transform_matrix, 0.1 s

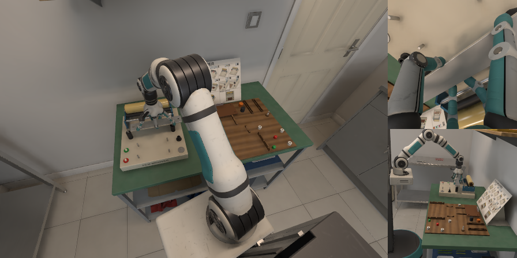R 648 64 140, 0 1 -100, 97 -24 0, 50, tips 0 -34 146, 101 -35 139, 18 26 146, -18 27 146, -94 -34 142. Base. Camera 12 153 818, 57 -29 -77, -45 -89 0
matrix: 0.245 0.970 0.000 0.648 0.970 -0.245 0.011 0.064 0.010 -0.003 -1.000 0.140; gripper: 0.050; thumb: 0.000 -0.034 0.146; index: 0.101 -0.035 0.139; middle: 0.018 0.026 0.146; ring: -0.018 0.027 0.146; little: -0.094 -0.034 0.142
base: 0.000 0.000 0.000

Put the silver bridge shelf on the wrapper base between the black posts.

matrix: 0.237 0.972 0.000 0.656 0.972 -0.237 0.010 0.098 0.009 -0.002 -1.000 0.135; gripper: 0.035; thumb: 0.000 -0.020 0.141; index: 0.098 -0.032 0.141; middle: 0.013 0.011 0.140; ring: -0.017 0.012 0.141; little: -0.090 -0.030 0.144
